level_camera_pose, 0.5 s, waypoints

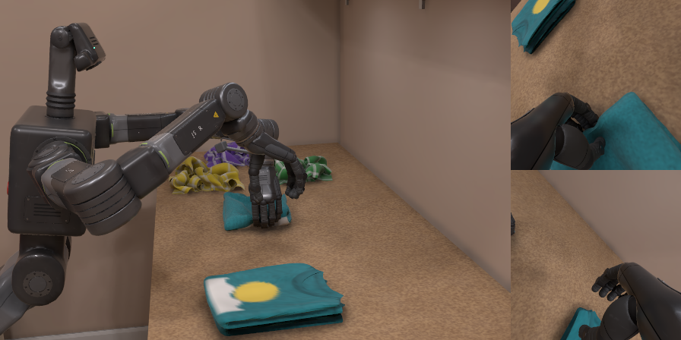R 24 393 1234, 0 100 0, 93 0 37, 52, tips 15 13 124, 21 80 125, 4 80 125, -13 81 122, -27 83 110. L -13 557 1530, -2 95 31, -5 -31 95, 8, tips 16 -39 121, 21 -61 123, 4 -63 123, -13 -63 122, -27 -64 109. Base. Camera 576, -1 27 96, 100 4 0
R506598558500600500593500537052t500500500i500500500m500500500r500500500l500500500 L497639632498595531495469595008t500500500i500500500m500500500r500500500l500500500 B500500500

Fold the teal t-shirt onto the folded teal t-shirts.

R506598558500600501593500537052 L497640634498594534495466594000t501489497i499509499m500505500r501505499l500505500
